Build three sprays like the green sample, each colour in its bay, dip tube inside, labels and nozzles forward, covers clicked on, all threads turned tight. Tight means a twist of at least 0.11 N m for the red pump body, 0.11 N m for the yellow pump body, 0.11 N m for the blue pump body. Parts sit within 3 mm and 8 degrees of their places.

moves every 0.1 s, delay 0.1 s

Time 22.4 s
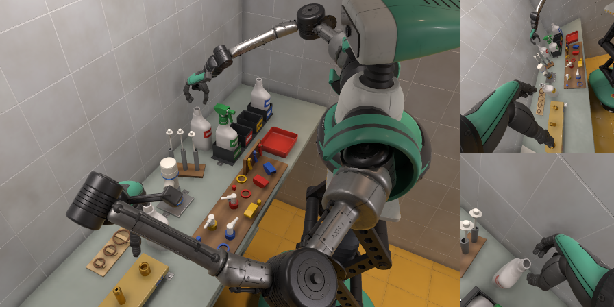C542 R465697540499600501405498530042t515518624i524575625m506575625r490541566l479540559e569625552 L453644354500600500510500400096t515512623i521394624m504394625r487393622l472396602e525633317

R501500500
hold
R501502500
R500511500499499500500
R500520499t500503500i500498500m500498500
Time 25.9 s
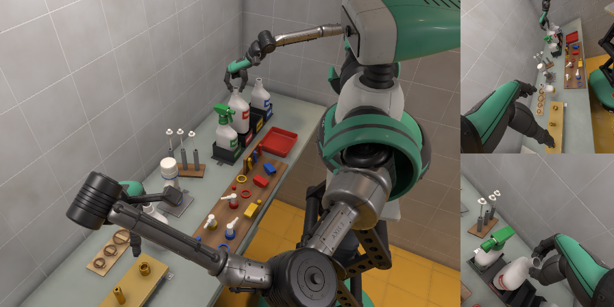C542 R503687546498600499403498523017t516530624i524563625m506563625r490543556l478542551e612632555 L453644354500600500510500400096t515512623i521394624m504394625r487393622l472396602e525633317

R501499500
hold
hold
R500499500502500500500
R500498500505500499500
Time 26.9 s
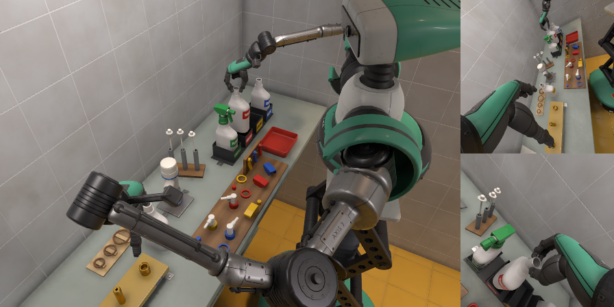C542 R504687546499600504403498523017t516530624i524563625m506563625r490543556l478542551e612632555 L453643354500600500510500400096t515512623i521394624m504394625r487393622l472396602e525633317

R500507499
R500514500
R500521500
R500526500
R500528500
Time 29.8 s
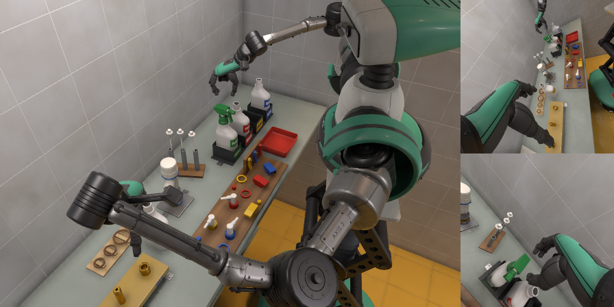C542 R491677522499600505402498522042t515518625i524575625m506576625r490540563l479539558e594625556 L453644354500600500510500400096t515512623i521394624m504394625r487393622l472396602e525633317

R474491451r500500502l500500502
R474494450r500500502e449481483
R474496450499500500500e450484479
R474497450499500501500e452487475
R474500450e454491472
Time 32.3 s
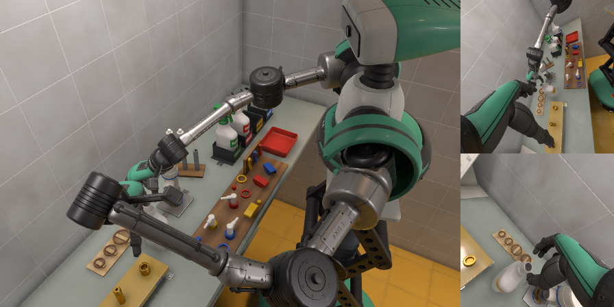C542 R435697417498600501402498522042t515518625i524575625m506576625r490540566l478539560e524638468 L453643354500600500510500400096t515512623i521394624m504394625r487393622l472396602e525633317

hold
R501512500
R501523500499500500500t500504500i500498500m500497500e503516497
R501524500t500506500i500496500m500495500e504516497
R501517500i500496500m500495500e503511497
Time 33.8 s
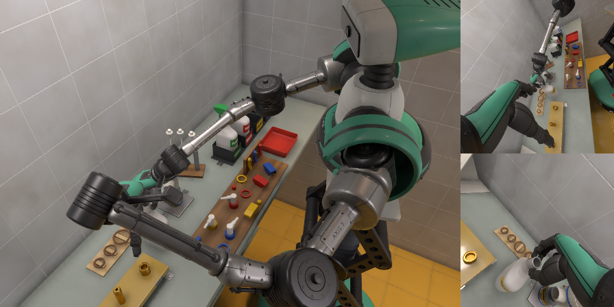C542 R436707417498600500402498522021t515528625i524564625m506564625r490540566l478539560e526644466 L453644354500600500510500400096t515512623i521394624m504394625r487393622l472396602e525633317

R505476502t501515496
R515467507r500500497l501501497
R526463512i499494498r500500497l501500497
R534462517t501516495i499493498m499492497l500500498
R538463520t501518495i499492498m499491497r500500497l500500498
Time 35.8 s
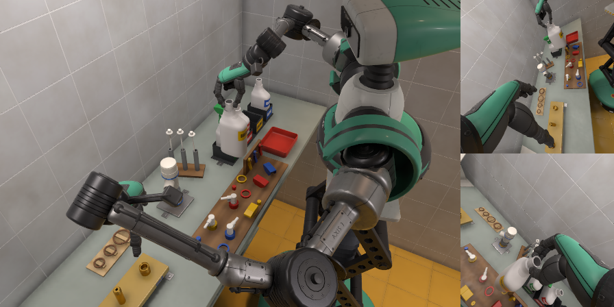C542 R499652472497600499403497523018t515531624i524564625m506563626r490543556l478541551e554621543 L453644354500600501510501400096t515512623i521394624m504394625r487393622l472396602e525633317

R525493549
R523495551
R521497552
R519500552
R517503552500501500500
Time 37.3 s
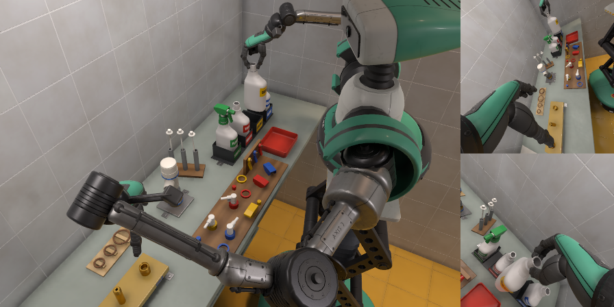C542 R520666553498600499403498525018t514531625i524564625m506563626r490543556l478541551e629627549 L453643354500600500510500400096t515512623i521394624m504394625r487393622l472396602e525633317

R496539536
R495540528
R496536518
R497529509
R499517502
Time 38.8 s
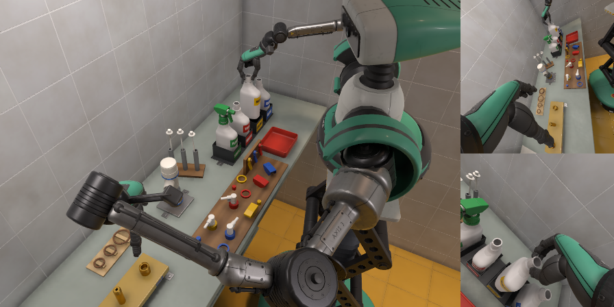C542 R516688569496600501403496526018t514531625i524564625m506563626r490543556l478541551e625627551 L453643354500600500510500400096t515512623i521394624m504394625r487393622l472396602e525633317

R500515500
R500523500
R500526500e494505503
R500528500
R500526500
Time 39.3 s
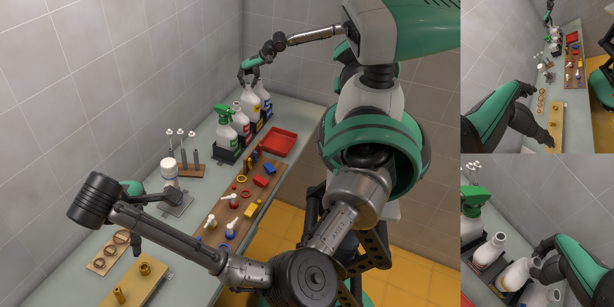C542 R516698569496600500403496526018t514531625i524564625m506563626r490543556l478541551e623628551 L453643354500600500510500400096t515512623i521394624m504394625r487393622l472396602e525633317

R501520500
R500511500
R500504500
hold
hold
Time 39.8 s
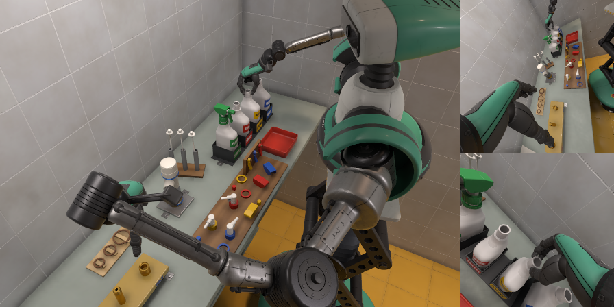C542 R516705569496600500403496526018t514531625i524564625m506563626r490543556l478541551e621628552 L453643354500600500510500400096t515512623i521394624m504394625r487393622l472396602e525633317

R501500500t501509498i500496499m500495498
Rt500501500i500499500m500499500
R500501500t500499500i500501500m500501500
R500498500t500499500i500502500m500502500
R501487499t500498500i500503500m500502500
R501477500t500498500i500503500m500503500
R501482500t500492500i500508500m500508500r500499504l500500502
R500492499t501491499i500508500m500508499l500499503
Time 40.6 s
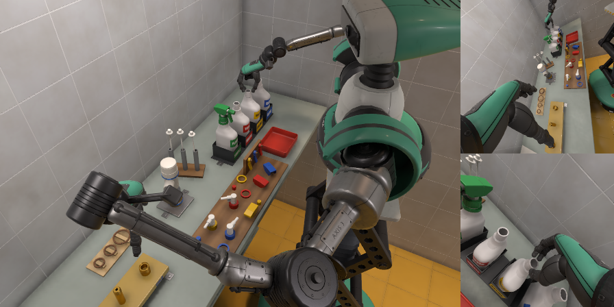C542 R517701569496600501403496526024t514528625i524567625m506566626r490543556l478541551e622628552 L453643354500600500510500400096t515512623i521394624m504394625r487393622l472396602e525633317

Ri500505500r500498507l501498506
Rl500499503
Rt500499500r500501503
Rr500500502l500500502
Ri499502500m500499500l501500502
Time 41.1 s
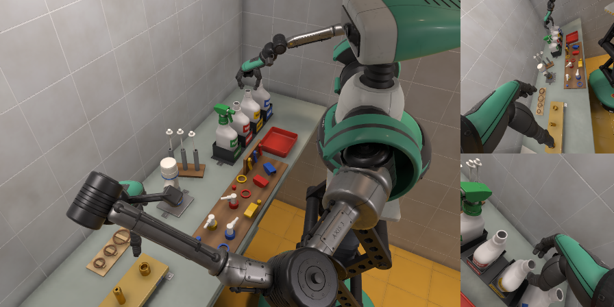C542 R517699569496600501403496526040t515519624i524574625m506574625r490541563l478540556e623628551 L453643354500600500510500400096t515512623i521394624m504394625r487393622l472396602e525633317

Rt500493502i498509502m499491496
Rt500482501i495520501m499476479
Rt500474499i495525499m500471459r500500501l500499501
Rt500477497i494521496m501480460l500500501
Rm501494477l500500502
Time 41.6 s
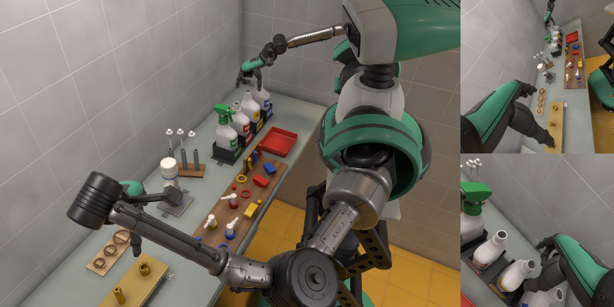C542 R517699569496600501403496526059t515498625i519599626m505545593r490541565l479539558e623628551 L453643354500600500510500400096t515512623i521394624m504394625r487393622l472396602e525633317

Rm501498491
Rm500500495
Ri499504499m500501495
Rm500501497
hold
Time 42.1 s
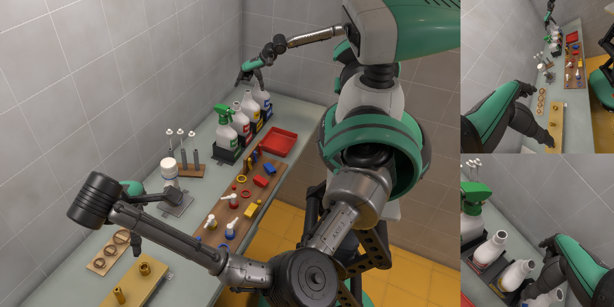C542 R517699569496600501403496526069t515488623i516602625m506543575r490541566l478540560e623628551 L453643354500600500510500400096t515512623i521394624m504394625r487393622l472396602e525633317

hold
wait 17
R500501489499506499500t500506502i500493502
R499501476499512499500t500513502i500488502
R498498464500517500500t500515500i500484498
R498495456500521500500t500511497i500488495
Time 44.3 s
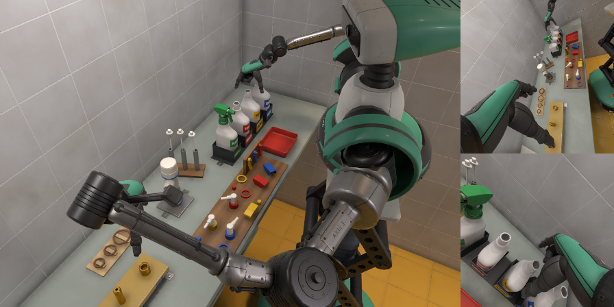C542 R517699564497600500406497534062t515494624i515599625m506543574r490541566l478540560e623628551 L453643354500600500510500400096t515512623i521394624m504394625r487393622l472396602e525633317

R497493449499525499500t500508492i500490488
R496493446499527499500t501510485i501489485
R496494445499528499500t501510486i501493490
R496497444499529499500t500505491i500497494
R496499443499528499500t499501498i499501500
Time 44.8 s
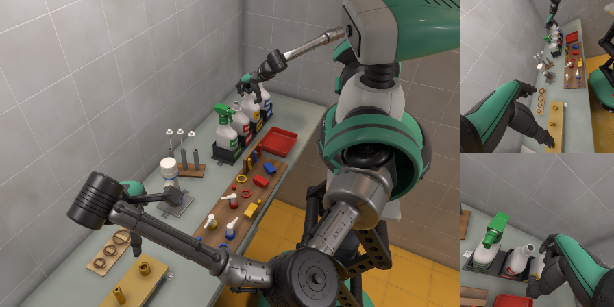C542 R515696541497600500426498567034t516512613i516578611m506543574r490541566l478540560e611630555 L453643354500600500510500400096t515512623i521394624m504394625r487393622l472396602e525633317

R496502442500528499500t500503500i500498500m500500499r500500499l501500499e417513497
R497505442500528498500t501500500i500501500m499500500r500499500l500499500
R497507443500528498500t501504499i501497498m500500499r500500499l500500499e415512476
R497513443499528498500t500507499i501494498m500500497r500500497l500500497e420509466
R497517444499528498500t500509498i501491497e426502458
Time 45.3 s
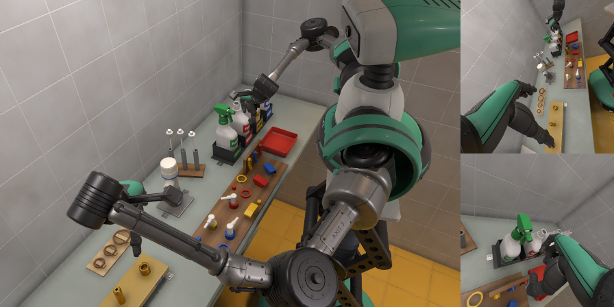C542 R513697508498600500474499597029t516517608i516577608m506543574r490540565l478539559e570637552 L453643354500600500510500400096t515512623i521394624m504394625r487393622l472396602e525633317

R497522447499528498500t500499499i500501500m500500502r500500502l500500501e436499454
R497526450500527499500t500495499i499505501m500500503r500500502l500500502e446499451
R498532453500520499500r500500502e457500453
R498537457499511499500r500500501l501500501e465498454
R498542464499505500500e473500457
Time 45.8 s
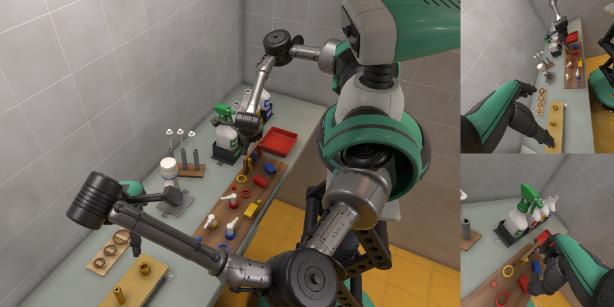C542 R511710480500600501520499598027t516518606i516576608m506543574r490540565l478539559e538638528 L453643354500600500510500400096t515512623i521394624m504394625r487393622l472396602e525633317

R498546471e482512463
R499550479e490523470
R500551486e498533478
R500543492e503531486
R500532496
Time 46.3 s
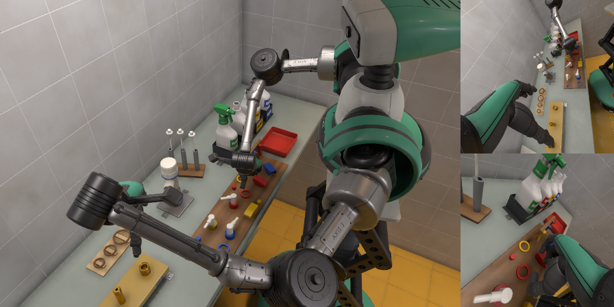C542 R511735466500600501525499597027t516517606i516576608m506544574r490540566l479539559e529647509 L453644354500600500510500400096t515512623i521394624m504394625r487393622l472396602e525634317

R500517499
hold
R500500500
hold
R501502500
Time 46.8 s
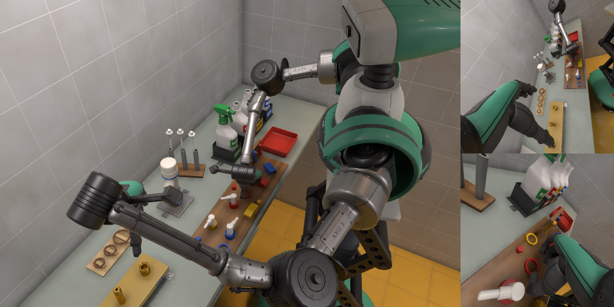C542 R511744465500600500524500597027t516517606i516576608m506544574r490540566l479539559e530653506 L453643354500600500510500400096t515512623i521394624m504394625r487393622l472396602e525633317

R502510500
R504519499t500503500i500497500
R503518499499500500500t501505500i501495500
R502512499i501495500
R500506500i501495500
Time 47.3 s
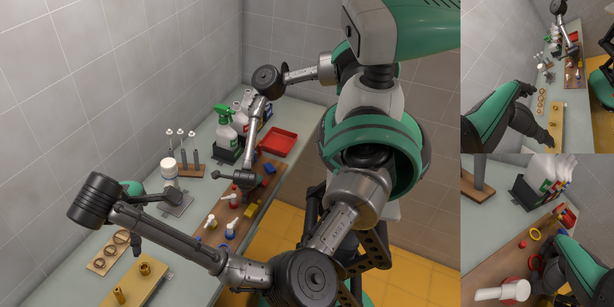C542 R512751464500600499524501597022t516521606i517573608m506544574r490540566l479539559e530656504 L453644354500600500510500400096t515512623i521394624m504394625r487393622l472396602e525633317

Rt500498500i500499500
Rt499499500i500498499m500500499r500500499
Rt500503499i501496498m500500497r500500497l500500497
Ri500496499
Rt500505499i500496499m500500497r500500497
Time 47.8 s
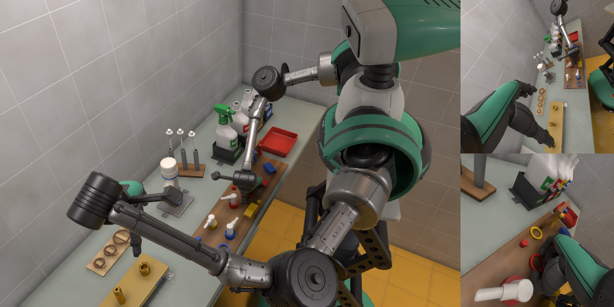C542 R512752464500600499524501597021t516521606i517570607m506544572r490540564l479539558e531657504 L453643354500600500510500400096t515512623i521394624m504394625r487393622l472396602e525633317

Rt500504499i500495499m500500497r500500497l501500498
Rm500500497l501501498
Rm500500497r500500497l501501498
Rm500500497l500500498
Rm500500497r500501497l500500498
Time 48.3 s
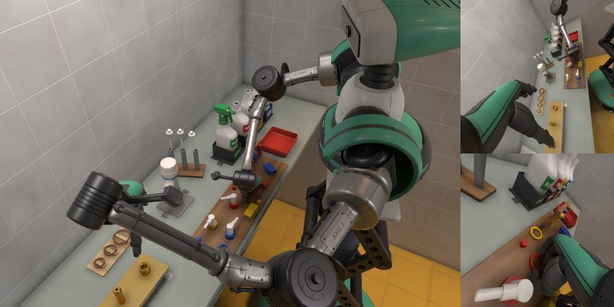C542 R512752464500600499524501597020t516522606i517571607m506544568r490540560l479540554e531657504 L453643354500600500510500400096t515512623i521394624m504394625r487393622l472396602e525633317

hold
Rm500500497r500501498l500501498
R501501500
Rm500501498r499501499
hold
Rr499501499l500501499
hold
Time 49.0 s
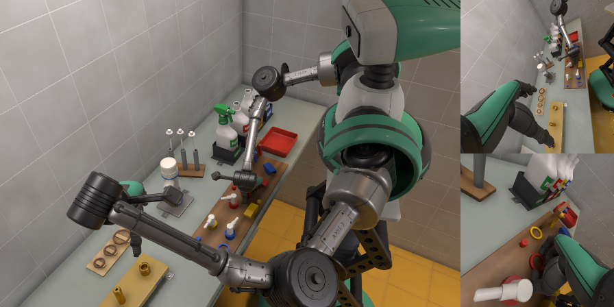C542 R512752464500600499524501597020t516522606i517571607m506544563r490542557l479541552e531657504 L453643354500600500510500400096t515512623i521394624m504394625r487393622l472396602e525633317

R500496500500499500500
R500488500
R499476501500496500500
R498465502500491500500
R496456505500488500500
R494451509501486500500
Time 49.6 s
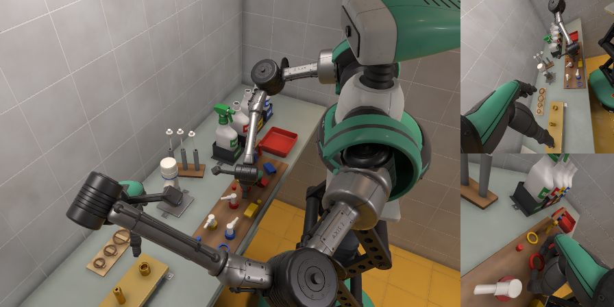C542 R511743465500600499518501598020t516522606i517571607m506545563r490542556l478542551e530651507 L453644354500600500510500400096t515512623i521394624m504394625r487393622l472396602e525633317

R492450513501485500500
R490451518500484499500
R488453523500484499500
R488456527500484500500
R490459531500485500500
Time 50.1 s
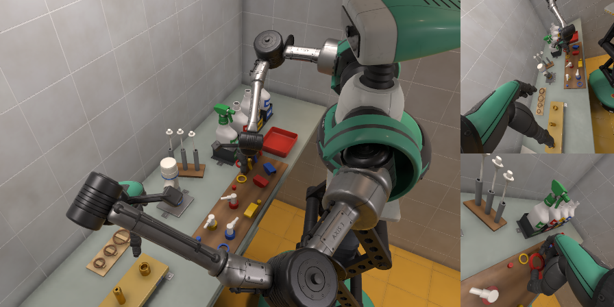C542 R507717473500600499490501599020t516522606i517571607m506545563r490542556l478542551e532632520 L453644354500600501510501400096t515512623i521394624m504394625r487393622l472396602e525633317

R491462536500485500500
R492465539500485500500
R493468542501484500500
R494471544501484500500
R496475546500485500500
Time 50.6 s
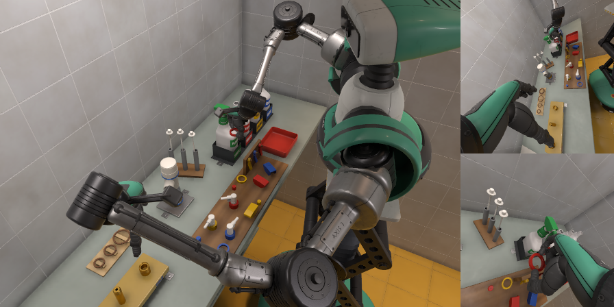C542 R502697492500600499462501592020t516522606i517571607m506545563r490542556l478542551e549616539 L453644354500600501510501400096t515512623i521394624m504394625r487393622l472396602e525633317

R499479548500485500500
R500483550500484500500
R502488551500484500500e563520523
R504493553500484500500
R506501553501484500500
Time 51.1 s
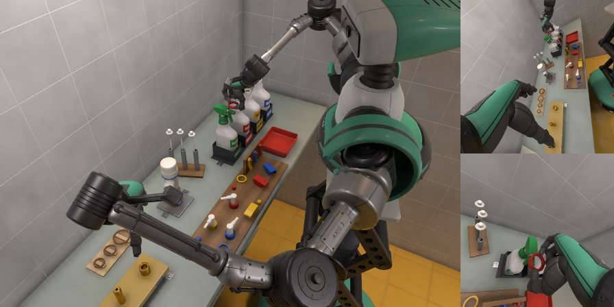C542 R501687515500600498439501579020t516522606i517571607m506545563r490542556l478542551e580618554 L453643354500600501510501400096t515512623i521394624m504394625r487393622l472396602e525633317

R506510551501484500500
R506521545500485500500
R506532536500485501500
R505536523501487501500
R503533511501490500500
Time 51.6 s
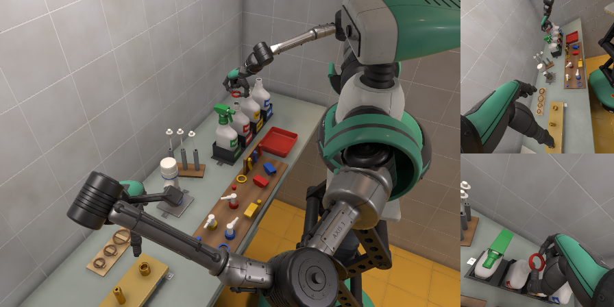C542 R504694543500600499418501557020t516522606i517571607m506545563r490542556l478542551e605630556 L453643354500600500510500400096t515512623i521394624m504394625r487393622l472396602e525633317

R501522504500493500500
R500510501
hold
R500500499
hold
R499499500500500499500
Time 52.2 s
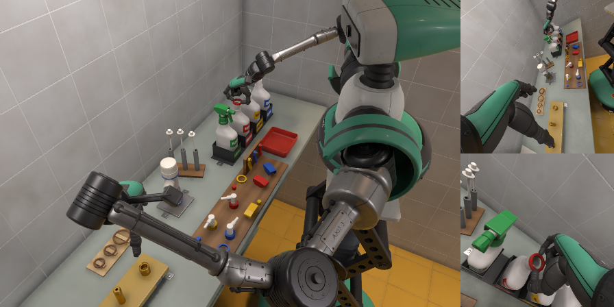C542 R505704546500600499412501547020t516522606i517571607m506545563r490542556l478542551e606631556 L453643354500600500510500400096t515512623i521394624m504394625r487393622l472396602e525633317

R497498501501500497500
R497500502501500497500
R498504501500500498500
R500509500
R500511500
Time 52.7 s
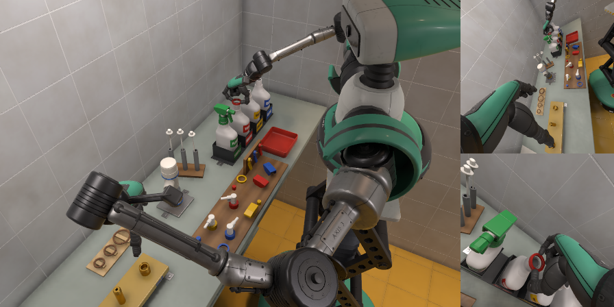C542 R504705547504600500412503547020t516522606i517571607m506545563r490542556l478542551e604630556 L453644354500600500510500400096t515512623i521394624m504394625r487393622l472396602e525633317

R501513500
R500513500
R500510500
R500505500
hold
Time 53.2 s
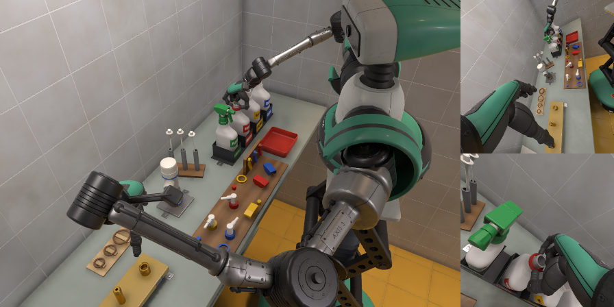C542 R504711546504600499412504547020t516522606i517571607m506545563r490542556l478542551e601630556 L453643354500600500510500400096t515512623i521394624m504394625r487393622l472396602e525633317

R501501500
hold
Rt500502499i500497500
Rt500500499i500499500
Rt500499500i500501500
Rt500498500i500502499
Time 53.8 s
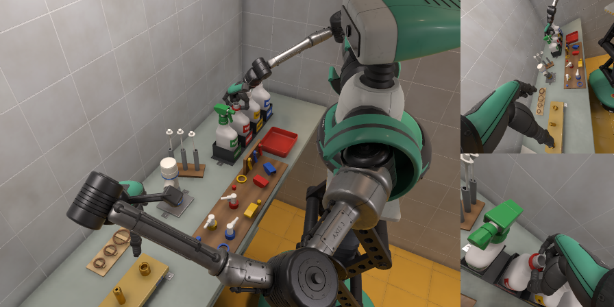C542 R504711547504600500412504547021t517522606i517571608m506545562r490542556l478542551e601631556 L453643354500600500510500400096t515512623i521394624m504394625r487393622l472396602e525633317

Rt500497500i500502499
Rt498497500i499503500
Rt499496500i499505500m500499505r500500503l500499503
Rr500499504
Rm500499511r501497504l501498506
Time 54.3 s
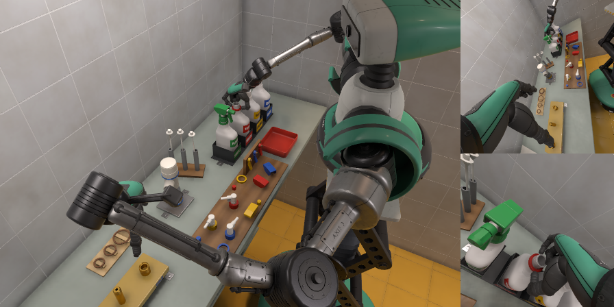C542 R504711547504600500412504547027t515518606i516575607m506544563r490542557l478542551e601631556 L453643354500600500510500400096t515512623i521394624m504394625r487393622l472396602e525633317

Rt500499500m500501509r500499505l500499503
R500495500m500500508r500500504l500500503
R499484500m500501508r500501503l500500502
R497474498t500502500i500499500m500500503r500500503l501499503
R496472493t500504499i500496499m500500497r500500501l501499501
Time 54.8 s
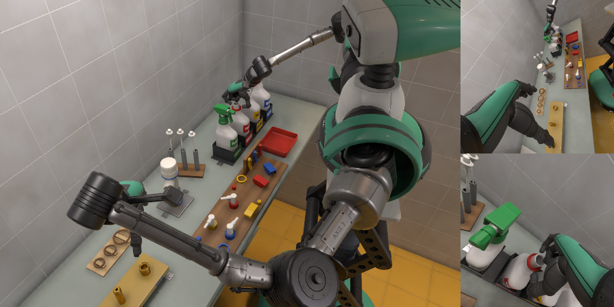C542 R504708547504600500412504547029t516516607i516578607m506544575r490541564l478540557e602631556 L453644354500600500510500400096t515512623i521394624m504394625r487393622l472396602e525633317

R494472483t500501500i500499501m500500498r500500502l501499501
R491471472i500500501m500500499r500500501
R488471462l500500501
R488476455
R489483451501500499500
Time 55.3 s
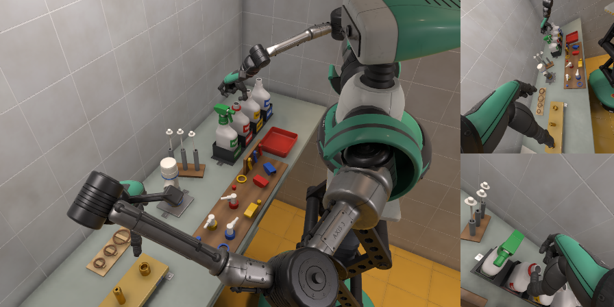C542 R500693535504600500412503548027t516518607i516576608m506544574r490540566l479539559e598628557 L453643354500600500510500400096t515512623i521394624m504394625r487393622l472396602e525633317

R490490449502501498500
R491499448504503496500
R494509448507504495500
R496519451509505494500
R499528455509505493500
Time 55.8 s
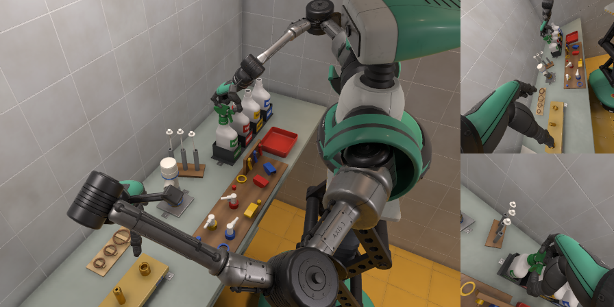C542 R495690509509599506414505551027t516518607i516576608m506544574r490540566l479539560e572621552 L453643354500600500510500400096t515512623i521394624m504394625r487393622l472396602e525633317

R501535460509505493500
R504540465509505494500
R506544471509505495500
R508547475509505495500
R509548479509504494500
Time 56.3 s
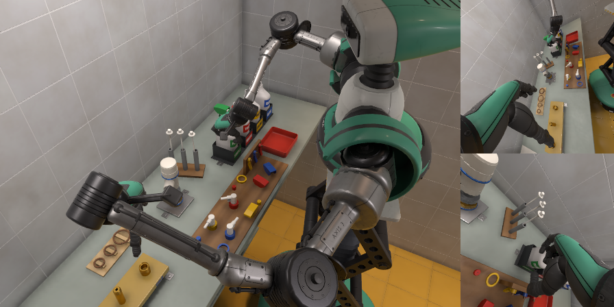C542 R497709489522595521420505560027t516518607i516576608m506544574r490540566l479539560e543627534 L453644354500600500510500400096t515512623i521394624m504394625r487393622l472396602e525633317

R510550484510504494500
R510550488510504495500
R511549493509504496500
R511542497508504496500
R511533501507503497500
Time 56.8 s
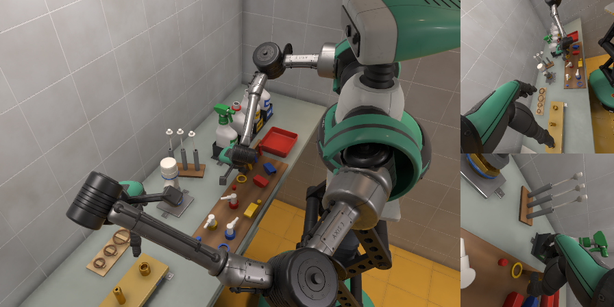C542 R502732481533588533425502566027t516518607i516576608m506544574r490540566l479539560e531644514 L453644354500600500510500400096t515512623i521394624m504394625r487393622l472396602e525633317

R508521503504502499500
R503509502
R500502501500500500500
hold
hold
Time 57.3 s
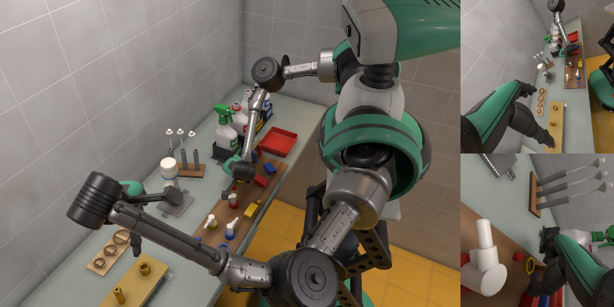C542 R506745482537584539428500569027t516518607i516576608m506544574r490540566l479539560e530651509 L453643354500600500510500400096t515512623i521394624m504394625r487393622l472396602e525633317

R505508504
R509516508500500499500t501503500i500497500
R509516508t501505500i500495500
R506510505i501495500
R504505502i501495500
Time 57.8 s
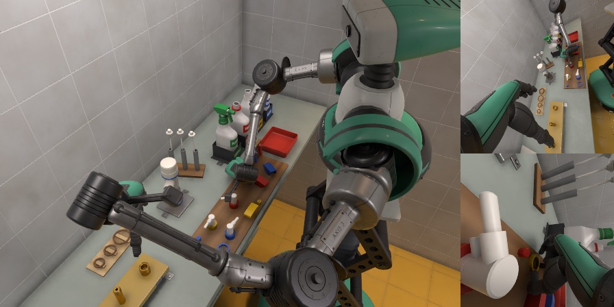C542 R508750484538584539428500569024t516520607i516574608m506544574r490540566l479539560e531654509 L453644354500600500510500400096t515512623i521394624m504394625r487393622l472396602e525633317

Rt500500499i500497500
Rt500499499i500498499m500500499r500500499l500500499
Rt501502499i501496498m500500497r500500497l500500497
Rl501500497
Rt501505500i501495499m500500497r500500497l501501497
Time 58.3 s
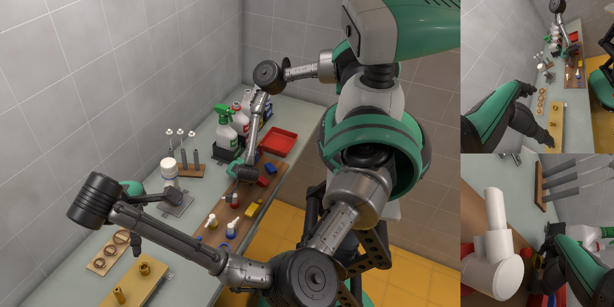C542 R509751485538584539428500569021t516521606i517570607m506544572r490540564l479539558e532654509 L453643354500600500510500400096t515512623i521394624m504394625r487393622l472396602e525633317

Rm500500497r500500497l501501497
Rm500500497
Rt501504499m500500497r500500497l500500498
hold
R500500500m500500497r500501497l500500498
R497495497
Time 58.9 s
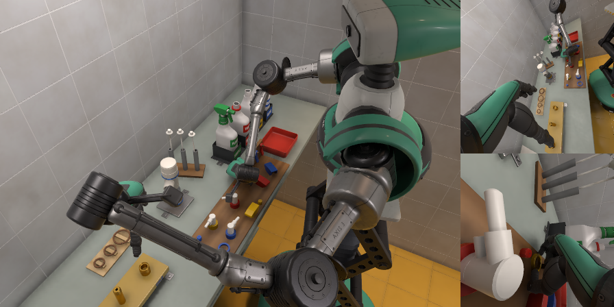C542 R509751485538584539428500569020t517522606i517571608m506544567r490540559l479540554e532654509 L453643354500600500510500400096t515512623i521394624m504394625r487393622l472396602e525633317

R494489494m500500497r500501498l500501498
R493484492499499500500t500502499i500496498m500501498r499501499
R492480492499498500500t499501499i500497499m500501500r499501500l500501500
R489471492499495501500m500500502r500500502l500500502
R486461491498492501500m500499503
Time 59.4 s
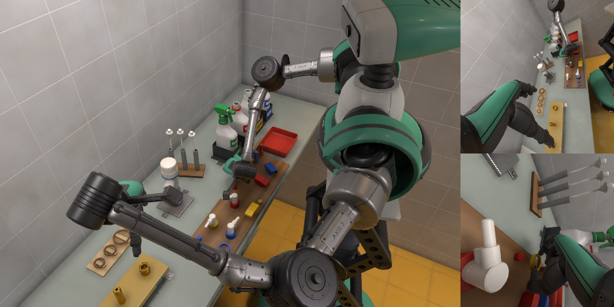C542 R506745482538584539427501568021t517522607i517570608m506545564r490542557l478541552e530651509 L453644354500600500510500400096t515512623i521394624m504394625r487393622l472396602e525633317

R485453495498490501500r500500502
R485450501498489501500
R487449508498489501500
R490450515498489501500
R493453522498488501500t500502499i501496499
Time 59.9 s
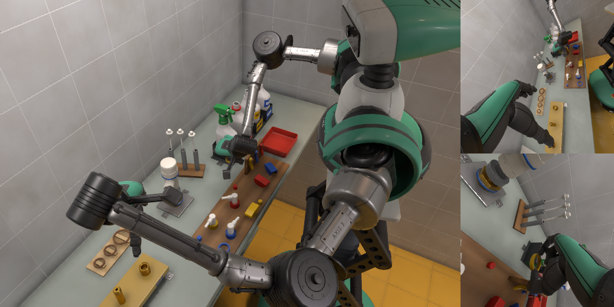C542 R498718482527587542415501552020t517522606i517570608m506544567r490542560l478541554e530633517 L453644354500600501510501400096t515512623i521394624m504394625r487393622l472396602e525633317

R495455527499488500500i501497499r500500499
R497458533499489500500i501496499m500500499
R500462537499489501500t500503499
R503467541500489501500i500495498m500501498r500501499l500500499
R505471544500489500500m500501498r500501498l500500498
